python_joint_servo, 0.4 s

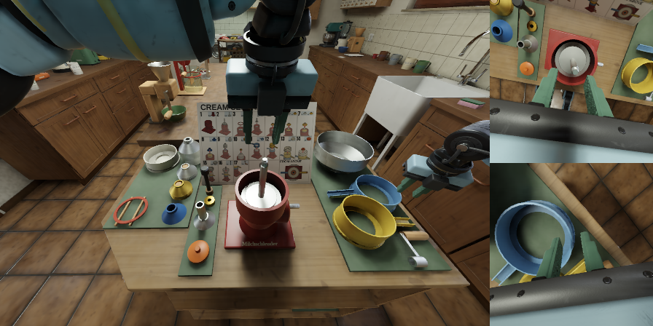R joints 129 73 -105 94 -96 78 52, 522 -503 891, 15 -10 -98, -50 -86 1, 28. L joints 147 7 -86 87 -73 97 81, 465 -33 1123, 19 1 -98, 0 -100 -1, 40. Torso joints 378. Base. Head 0 42. Camera 208 -1 1287, 74 0 -67, 0 -100 0
right.servo_j([2.260, 1.273, -1.838, 1.640, -1.672, 1.365, 0.907])
right.gripper.move(0.028)
left.servo_j([2.573, 0.122, -1.503, 1.514, -1.272, 1.696, 1.420])
left.gripper.move(0.040)
torso.move(0.378)
base.move(0.000, 0.000, 0.000)
head.move(-0.001, 0.732)

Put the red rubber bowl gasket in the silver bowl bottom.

left.servo_j([2.575, 0.357, -1.524, 1.737, -1.320, 1.670, 1.401])
